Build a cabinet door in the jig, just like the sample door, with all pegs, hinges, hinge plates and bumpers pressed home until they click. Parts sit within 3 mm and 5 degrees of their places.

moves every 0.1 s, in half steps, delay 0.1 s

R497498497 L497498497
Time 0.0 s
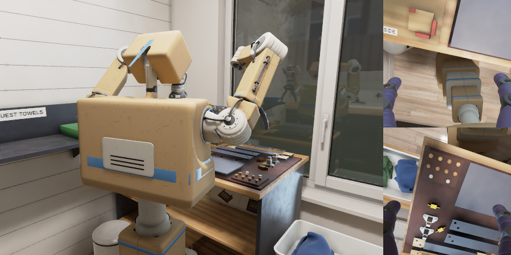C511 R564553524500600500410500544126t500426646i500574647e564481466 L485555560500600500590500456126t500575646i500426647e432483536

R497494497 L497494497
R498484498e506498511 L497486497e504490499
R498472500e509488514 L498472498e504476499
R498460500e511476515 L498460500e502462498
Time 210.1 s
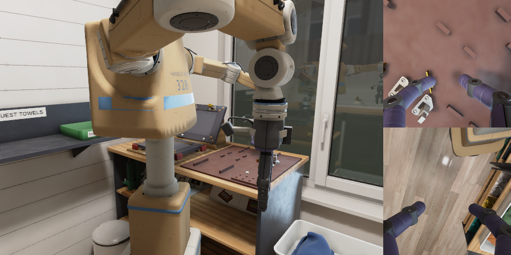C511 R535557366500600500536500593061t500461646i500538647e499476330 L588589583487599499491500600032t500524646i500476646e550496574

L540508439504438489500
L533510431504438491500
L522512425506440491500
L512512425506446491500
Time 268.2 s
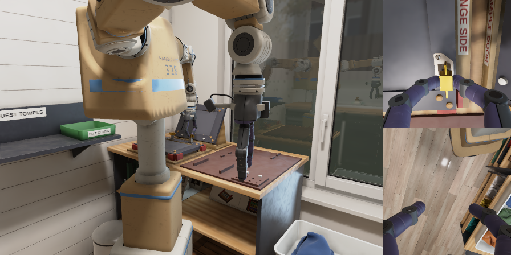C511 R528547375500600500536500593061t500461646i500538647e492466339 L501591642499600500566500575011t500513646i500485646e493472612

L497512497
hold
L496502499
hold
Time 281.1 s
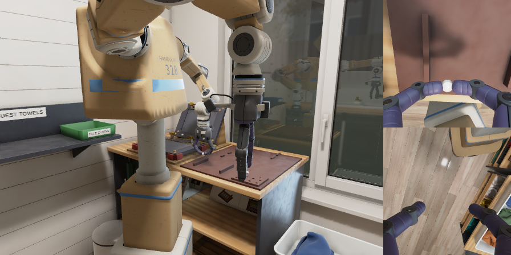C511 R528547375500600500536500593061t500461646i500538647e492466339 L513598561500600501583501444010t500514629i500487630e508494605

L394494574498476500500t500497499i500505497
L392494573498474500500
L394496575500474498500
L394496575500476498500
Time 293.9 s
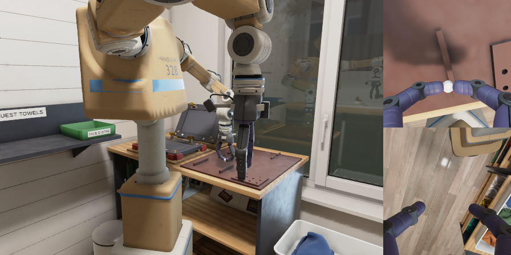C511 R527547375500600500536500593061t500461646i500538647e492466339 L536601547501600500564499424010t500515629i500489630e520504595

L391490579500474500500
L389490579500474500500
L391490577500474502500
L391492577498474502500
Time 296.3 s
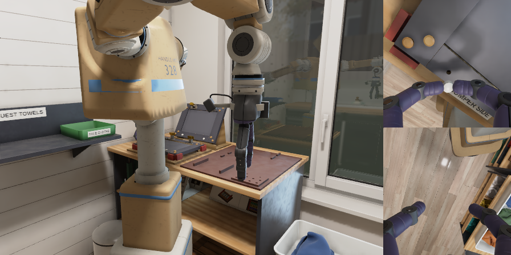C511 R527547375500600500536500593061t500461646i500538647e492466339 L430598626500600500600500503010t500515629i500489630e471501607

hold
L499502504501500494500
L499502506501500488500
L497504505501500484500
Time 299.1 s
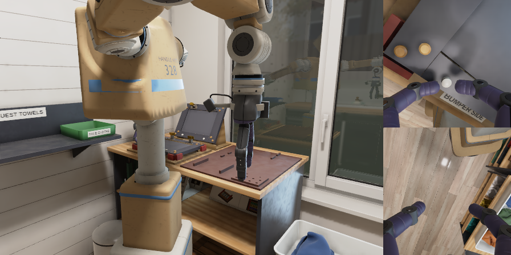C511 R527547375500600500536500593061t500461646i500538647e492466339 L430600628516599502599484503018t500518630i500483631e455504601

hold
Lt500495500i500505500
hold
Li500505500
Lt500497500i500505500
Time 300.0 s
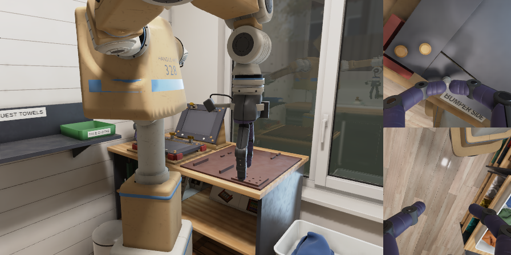C511 R527547375500600500536500593061t500461646i500538647e492466339 L430600628516599501599484503001t500510630i500492631e455504601

L500498498500500502500t500496500
L500498498499500506500t500500499i500501499
L500500498500500510500t500498498i500504497
L500500498500500510500
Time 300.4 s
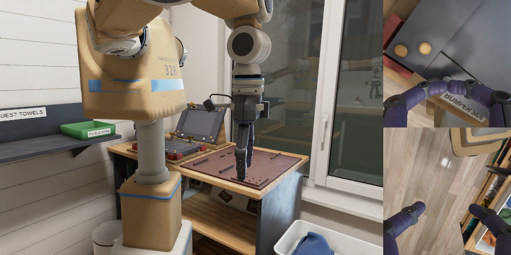C511 R527547375500600500536500593061t500461646i500538647e492466339 L430601628512599501599488503000t500508630i500494631e459504602

L500500498498500510500t500498499i500504498
L498500500498500510500
L498504498500500510500
L500506498500500510500
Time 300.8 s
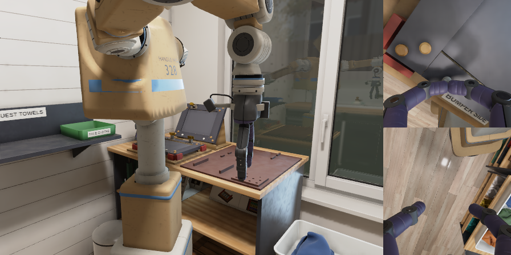C511 R527547375500600500536500593061t500461646i500538647e492466339 L430601628506600501600494503000t500508630i500495630e463503604

L500512498498500508500t500495498i500507497
L500518498499500506500t500489494i500516490
L500520498499500504500t500484489i500524482
hold
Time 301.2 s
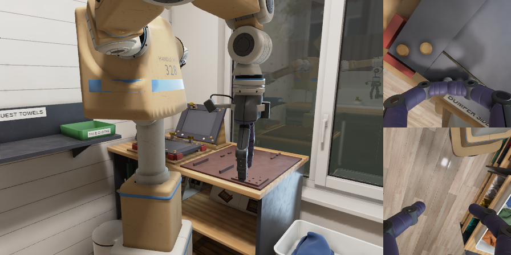C511 R528547375500600500536500593061t500461646i500538647e492466339 L430602628500600501600500503000t500506628i500495628e468503605

Lt500485491
hold
hold
L500496498t500488493i500521487
L500474498t500495497i500510494
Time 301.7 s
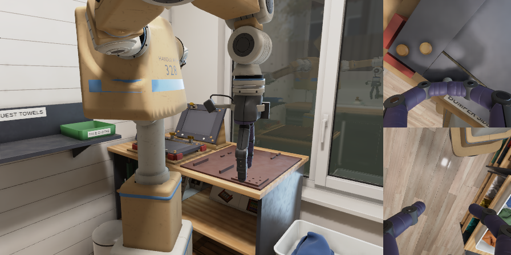C511 R527547375500600500536500593061t500461646i500538647e492466339 L430602627500600500600500503000t500506628i500496629e469503606

L502452498500500500500t500514501i500486501
L508434493503500503500t500523501i500476502
L517422479513500507500i500475502
L526412467520500512500t500513501
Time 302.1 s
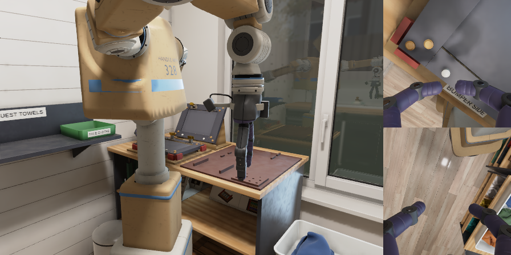C511 R527547375500600500536500593061t500461646i500538647e492466339 L432590626498600504600502503032t500526629i500477630e478494610

L532414454525498516500
L535414440529496518500i500497500
L529430439525496516500
L519450451520498512500
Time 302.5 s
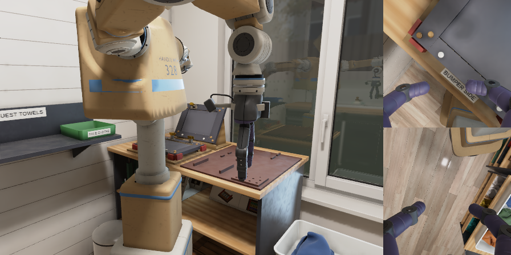C511 R528547375500600500536500593061t500461646i500538647e492466339 L439573616485596524599513507044t500531630i500470630e492477612

L506472471512500509500
L499488487
L498496498
L498498500
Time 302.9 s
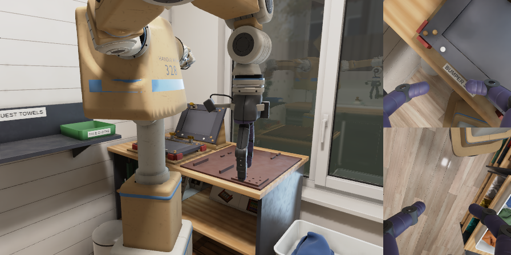C511 R527547375500600500536500593061t500461646i500538647e492466339 L439570612482594529598517508044t500531630i500470630e493475612

hold
hold
hold
hold
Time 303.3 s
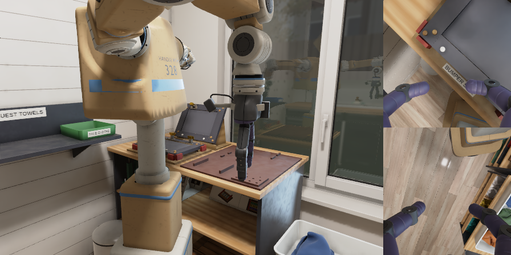C511 R528547375500600500536500593061t500461646i500538647e492466339 L440570612482594529598517508044t500531630i500470630e493475612

hold
hold
hold
hold
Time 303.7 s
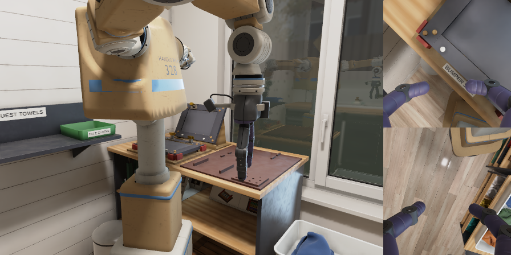C511 R528547375500600500536500593061t500461646i500538647e492466339 L440570612482594529598517508044t500531630i500470630e493475612

done
